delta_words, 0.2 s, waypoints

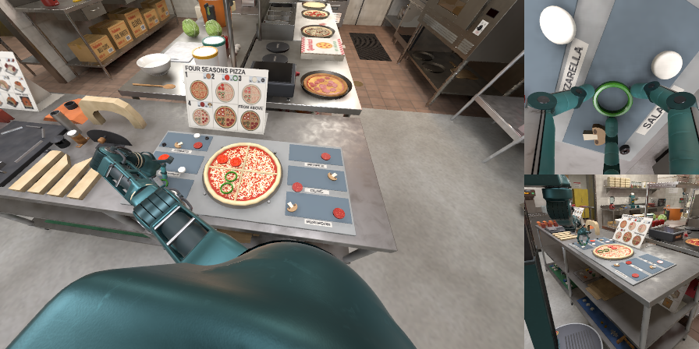R -428 620 391, 0 100 0, -23 0 -97, 54, tips 0 -34 152, 32 18 152, -31 18 152. Base. Head 23 55. Camera 650, 0 82 57, 100 0 0

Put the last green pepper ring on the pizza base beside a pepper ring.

R right 1 down 2 tipaway 0 close 7t500505500i498498500m503498501 B500500500
